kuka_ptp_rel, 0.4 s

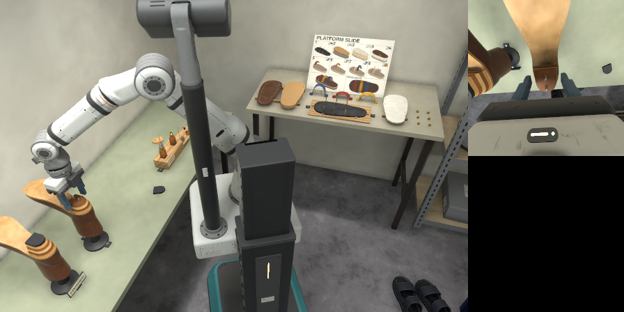R joints -90 32 90 0 57 28, 55 579 237, -1 1 -100, 88 -47 -1, 60. Torso joints 516. Base. Camera -762 141 1037, 75 -8 -66, -15 -99 -5

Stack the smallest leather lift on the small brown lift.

PTP_REL {A1 1.77, A2 -1.09, A3 -3.39, A4 -0.01, A5 4.56, A6 9.31}
